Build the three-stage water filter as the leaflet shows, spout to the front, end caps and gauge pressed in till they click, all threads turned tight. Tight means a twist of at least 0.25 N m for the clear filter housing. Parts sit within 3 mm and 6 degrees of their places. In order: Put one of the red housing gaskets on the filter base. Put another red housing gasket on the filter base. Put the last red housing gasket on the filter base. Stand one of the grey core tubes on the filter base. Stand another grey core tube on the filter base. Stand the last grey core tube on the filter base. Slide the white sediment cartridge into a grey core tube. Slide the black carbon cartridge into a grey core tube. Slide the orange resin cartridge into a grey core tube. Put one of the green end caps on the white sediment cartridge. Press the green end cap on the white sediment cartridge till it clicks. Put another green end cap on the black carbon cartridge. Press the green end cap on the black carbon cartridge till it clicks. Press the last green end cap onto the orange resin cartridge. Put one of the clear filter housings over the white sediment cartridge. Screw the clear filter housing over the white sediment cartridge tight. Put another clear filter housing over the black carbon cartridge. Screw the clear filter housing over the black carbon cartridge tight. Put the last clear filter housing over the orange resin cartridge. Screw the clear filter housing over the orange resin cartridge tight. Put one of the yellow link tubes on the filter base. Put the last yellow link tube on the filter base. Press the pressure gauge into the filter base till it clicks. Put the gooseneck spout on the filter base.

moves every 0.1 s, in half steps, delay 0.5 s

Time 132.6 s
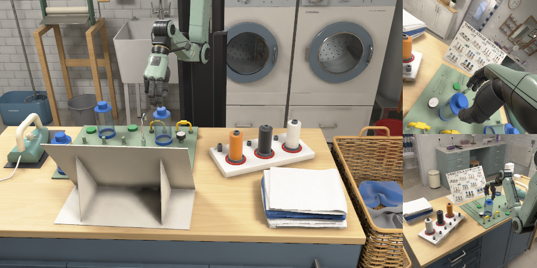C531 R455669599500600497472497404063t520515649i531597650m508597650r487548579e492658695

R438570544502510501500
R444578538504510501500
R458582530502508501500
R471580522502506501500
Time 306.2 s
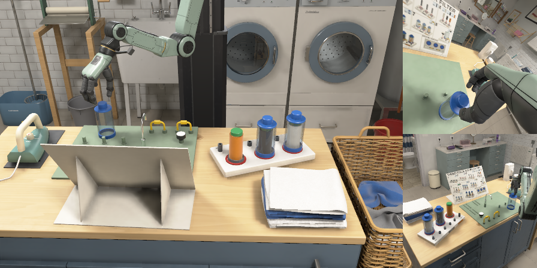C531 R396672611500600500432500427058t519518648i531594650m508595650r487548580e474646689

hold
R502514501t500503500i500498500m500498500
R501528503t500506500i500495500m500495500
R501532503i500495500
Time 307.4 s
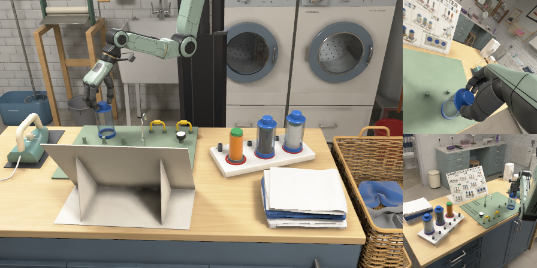C531 R396679611500600500432500427043t520525648i531586650m508587650r487548580e476647690

Ri500498499m500499499
Rt501511498i499494498m500496498r500501497
Rt501518496i499490498m499493497r500500496
Rt501519495i499490497m499492497
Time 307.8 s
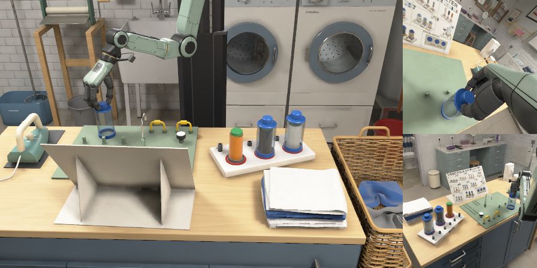C531 R396679611500600500432500427033t520528649i531580650m508580650r487548580e476647690

Rt501519495i499489497m500490497r500500497
R502496501i498489497m500490497r500500497
R506476500500496500500t502519495r500500497
R518456498500492500500r500501497
R542448496503482499500r500501497
R567452496503472497500
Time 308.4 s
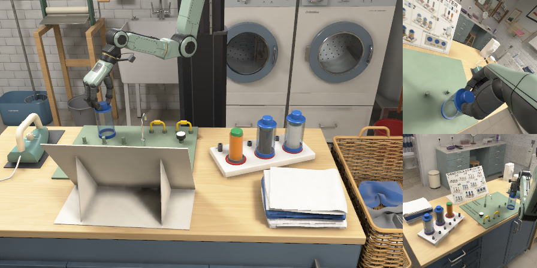C531 R396679611500600500432500427030t520530649i531579650m508579650r487548576e476647690

R580460494503466497500r500501497
R585466494503464497500
R584470489501464496500
R584474485501464496500r500502499
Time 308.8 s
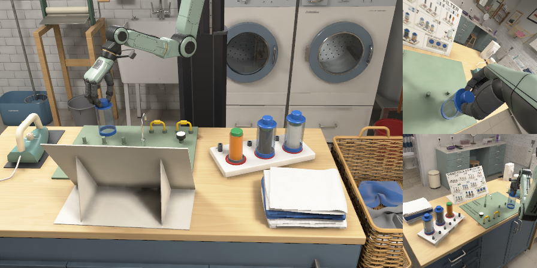C531 R399673611500600500436500424029t520530649i531579650m508579650r486549572e476647690

R581474480501462496500
R578474477501462496500
R578476472501464496500
R578478470499464497500
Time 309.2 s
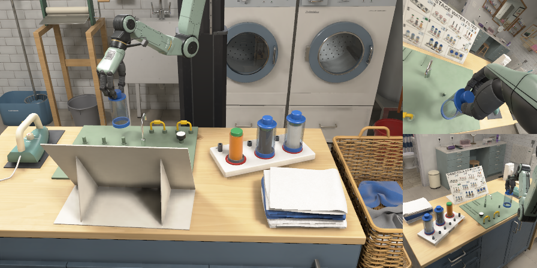C531 R414665610500600502454502411029t520530649i531579650m508579650r486550569e479648690

R577478468499464497500
R576478465499464497500
R575478463499464497500
R573480460499462497500
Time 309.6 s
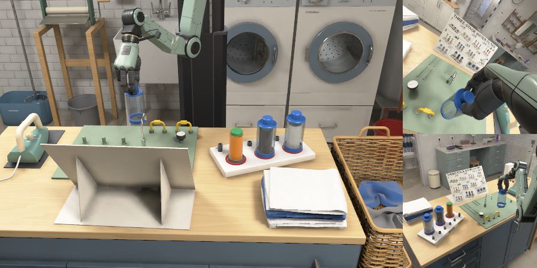C531 R432660606501600503480503402029t520530649i531579650m508579650r486552568e481648689

R574480458499462497500
R573478456496464499500
R571480455496464499500
R572480453496464499500
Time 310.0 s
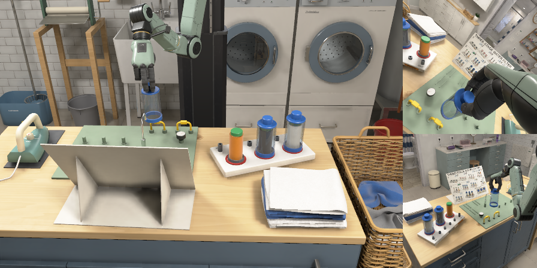C531 R449655599500600503507503400029t520530649i531579650m508579650r486552568e481647684

R570478451496464499500
R568478450496464499500
R567480449496464499500
R567480449496466499500
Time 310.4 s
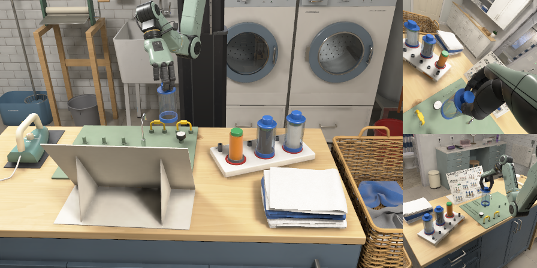C531 R465651590500600502534502406029t520530649i531579650m508579650r486552568e481644676

R568480452496466499500
R566482456496464501500
R565482459496464501500
R565482461498464499500
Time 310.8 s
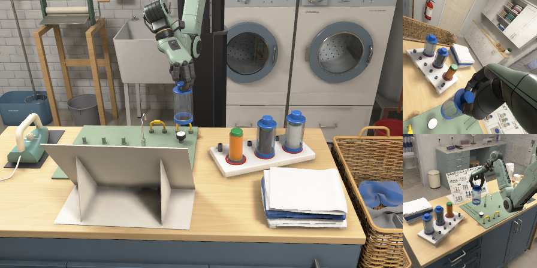C531 R480646579500600500559500419029t520530649i531579650m508579650r486552568e482640665

R563484465500464500500
R562486469500466500500
R563488471500466500500
R564488476502464501500
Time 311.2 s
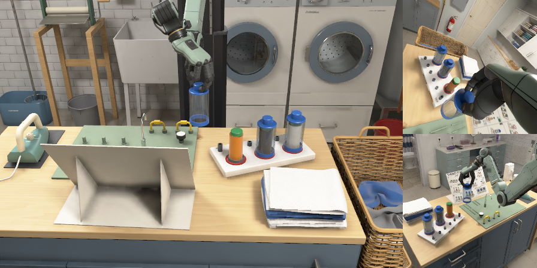C531 R495642568499600498579499438029t520530649i531579650m508579650r486552568e485634653

R561492477503466499500
R554498479503470499500
R539510484502478501500
R524518492500486500500
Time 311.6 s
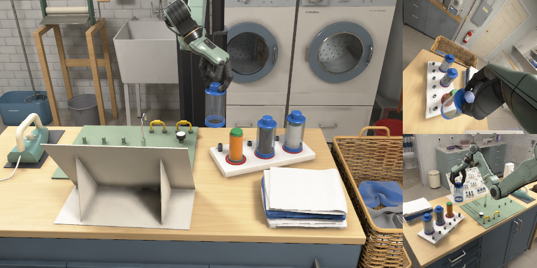C531 R509639561500600498592500462029t520530649i531579650m508579650r486552568e489625642

R510512497
R502502501498498499500
hold
hold
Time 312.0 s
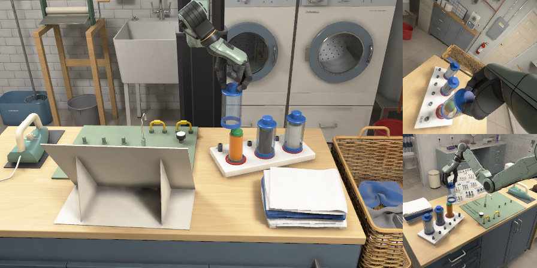C531 R522638555500600500599500487029t520530649i531579650m508579650r486552568e495616632

Rt500519495
hold
hold
R501510498501500498500
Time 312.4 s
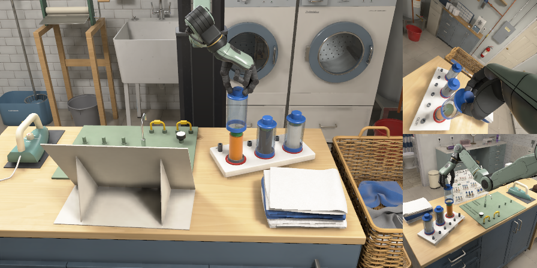C531 R526641554500600500600500494029t520530649i531579650m508579650r486552568e497614631

R501522496
R501528498
R500532500
R500538500
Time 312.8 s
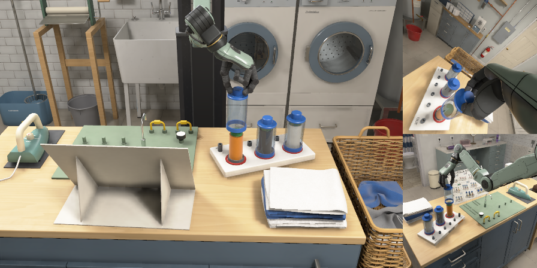C531 R526641554500600500600500494029t519530649i531579650m508579650r486552568e497614631

R500544500
R500556500
R500566500
R499564502
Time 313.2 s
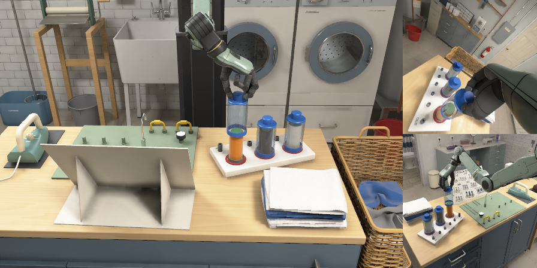C531 R526646553500600500600500494029t519530649i531578650m508579650r486552568e497615631

R500552500
R500538500
R499528502
R499514502
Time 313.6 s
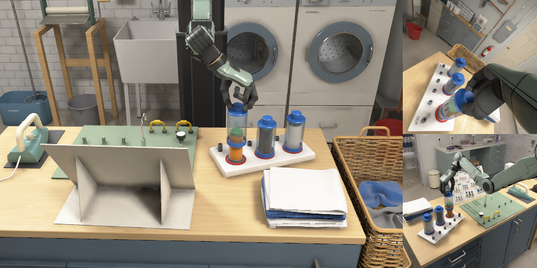C531 R526657553500600500600500494029t519530649i531578650m508579650r486552568e497618634

hold
R500498500
hold
hold
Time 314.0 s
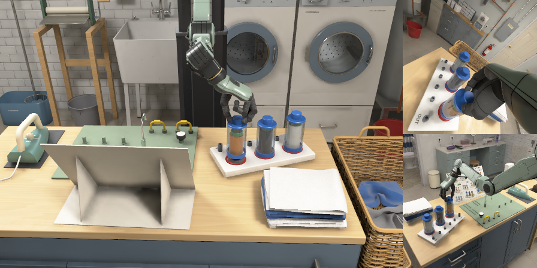C531 R526668553500600500600500494029t519530649i531578650m508579650r486552568e497619635

hold
hold
R500500500
Rt502519495
R500502500
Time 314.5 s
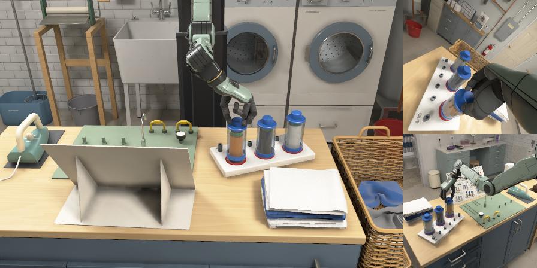C531 R526669553500600500600500494029t519530649i531578650m508579650r486552568e497620636

R500502500
R500504500
R500504500
hold
R500502500
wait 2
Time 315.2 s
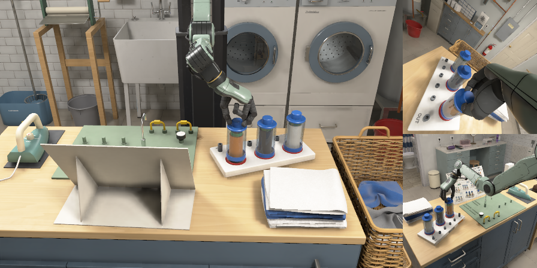C531 R526670553500600500600500494029t520530649i531579650m508579650r486552568e497620636

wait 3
R498502499500530500500
R498502499500560500500t501517496i499491498m500492497
R500502500500574500500t500516496
R500502500500578500500
R500502500500578500500t501515497
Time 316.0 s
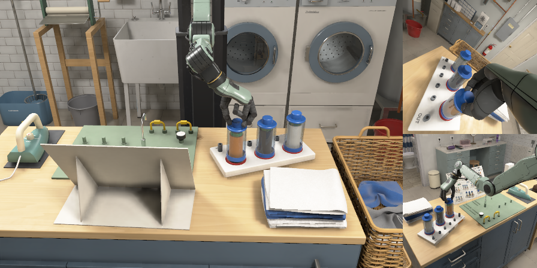C531 R526671554500600500600499494029t520530649i531578650m508579650r486552568e497620636

R500502500500576500500i498492498m500493497
R500502500498572499500
R499502502498570499500
R499502502500570500500
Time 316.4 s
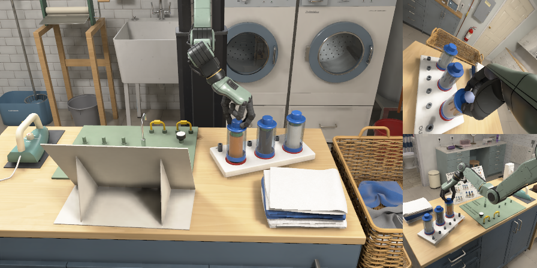C531 R526671554501600500588500452029t519530648i531578650m508579650r486552568e497629646

R500502500502568501500
R500502500499568502500
R500502500499568502500
R502502501502568501500
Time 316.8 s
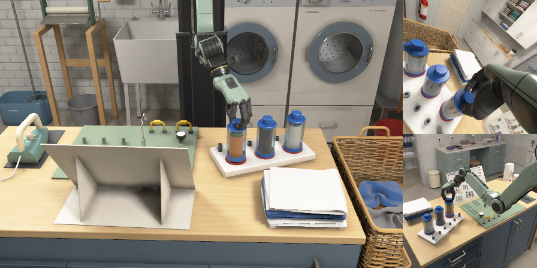C531 R526671554501600500548499412030t519530649i531578650m508579650r486552568e501638659

R502502501502570501500
R500502500501572503500t504515497
R502502501501572503500
R502502501502574501500
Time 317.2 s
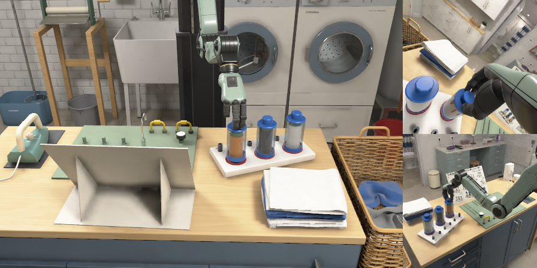C531 R526671554502600499498500400030t519530649i531578650m508579649r486552568e506641664

R502502501502578501500
R503502499502578501500
R503502499502576501500
R503502499504574501500
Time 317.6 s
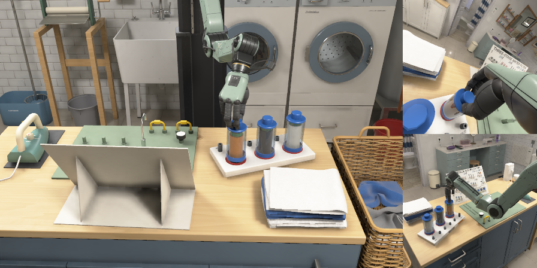C531 R525671554502600499447500415030t519530649i531578650m508579649r486552568e512639662

R503502499504570501500
R503502499502564501500
R503502499503558499500
R503502499503550499500
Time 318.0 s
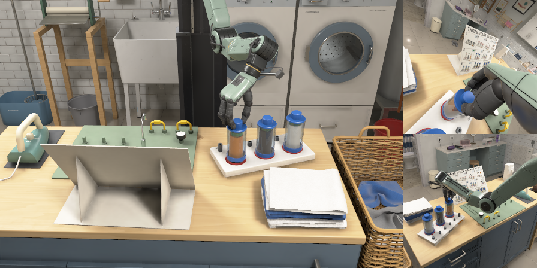C531 R525671554502600499409501458030t519530649i531578650m508579649r486552568e520631652

R503502499503530499500
hold
hold
Rt503511498i499494499m500494499
